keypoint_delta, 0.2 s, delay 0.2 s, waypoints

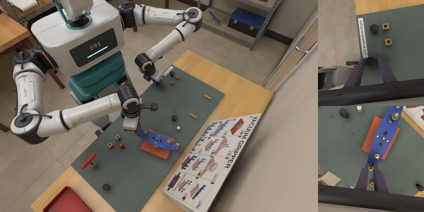R -107 750 330, 0 100 0, -14 0 -99, 15. L -18 827 661, 23 93 29, 78 0 -62, 44. Base. Camera 863, -1 86 52, 100 2 0

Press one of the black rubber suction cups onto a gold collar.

R500501500502500513498500487 L500499500469501524532501475 B500500500
